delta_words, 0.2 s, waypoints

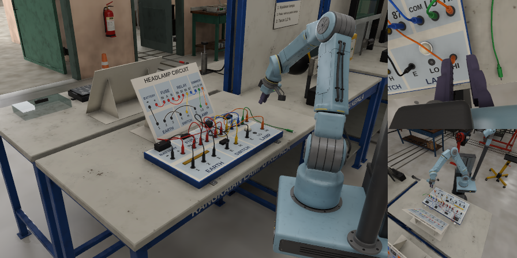R 311 539 1420, -25 94 24, 72 2 69, 18. Base. Camera 666, 0 43 90, 100 0 0

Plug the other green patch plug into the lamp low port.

R right 24 away 3 tipnear 9 ccw 3 tipright 9 open 5 B500500500
